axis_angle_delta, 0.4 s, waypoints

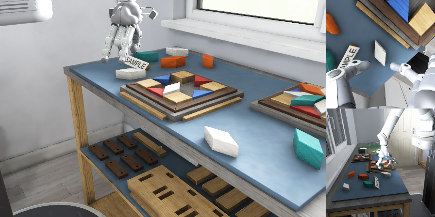R 451 45 101, 0 0 -100, -84 -54 0, 48, tips 0 -37 158, 30 124 157, 0 35 160, -30 124 157. Base. Camera -117 -844 375, 57 71 -42, 78 -63 0

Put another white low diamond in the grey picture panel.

position: 0.0 0.0 -5.9; rotation: 0.00 0.05 -1.00 0.5; gripper: 4.8; thumb: 0.0 0.1 0.0; index: 0.0 0.0 0.0; middle: 0.0 0.0 0.0; ring: 0.0 0.0 0.0
base: 0.0 0.0 0.0
